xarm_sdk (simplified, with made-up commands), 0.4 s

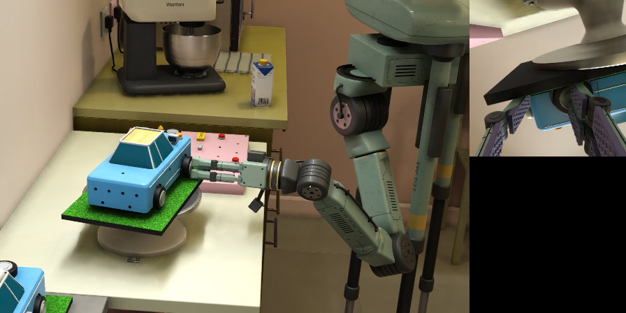R 667 150 982, 87 -49 -1, 48 84 25, 48. Base. Camera 1088 1668 1662, -29 -88 -38, -96 29 5
arm.set_servo_cartesian([666.6, 150.2, 982.4, 92.9, 75.5, 63.6])
arm.set_gripper_position(341)
base.move(0.0, 0.0, 0.0)

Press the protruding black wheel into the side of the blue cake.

arm.set_servo_cartesian([675.7, 151.8, 976.4, 108.3, 74.0, 67.5])
arm.set_gripper_position(340)
base.move(0.1, 0.0, 0.0)
